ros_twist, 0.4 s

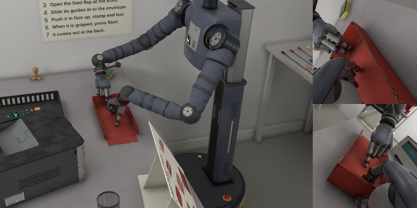R 506 -152 22, 4 26 -97, 0 97 26, 20, tips 15 29 124, 24 64 125, 6 65 125, -10 41 59, -22 39 57. L 501 13 12, 28 1 -96, 3 100 1, 63, tips 11 5 124, 11 -101 124, 6 -44 72, -10 -41 64, -21 -40 58. Base. Camera 894 1785 1176, -28 -81 -51, -95 31 3

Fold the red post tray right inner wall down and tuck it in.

right_twist: {linear: {x: 0.000, y: -0.001, z: 0.011}, angular: {x: -0.03, y: 0.00, z: 0.00}}
right_gripper: {position: 0.017}
right_thumb: {thumb_x: 0.000, thumb_y: -0.006, thumb_z: 0.000}
right_index: {index_x: 0.000, index_y: -0.014, index_z: 0.000}
right_middle: {middle_x: 0.000, middle_y: -0.009, middle_z: 0.003}
right_ring: {ring_x: 0.000, ring_y: -0.001, ring_z: 0.009}
right_little: {little_x: 0.001, little_y: -0.001, little_z: 0.009}
left_twist: {linear: {x: 0.000, y: 0.000, z: 0.000}, angular: {x: 0.00, y: 0.00, z: 0.00}}
left_gripper: {position: 0.063}
left_thumb: {thumb_x: 0.000, thumb_y: 0.000, thumb_z: 0.000}
left_index: {index_x: 0.000, index_y: -0.003, index_z: 0.000}
left_middle: {middle_x: 0.000, middle_y: 0.000, middle_z: 0.000}
left_ring: {ring_x: 0.000, ring_y: 0.000, ring_z: 0.000}
left_little: {little_x: 0.000, little_y: 0.000, little_z: 0.000}
cmd_vel: {linear: {x: 0.000, y: 0.000}, angular: {z: 0.000}}
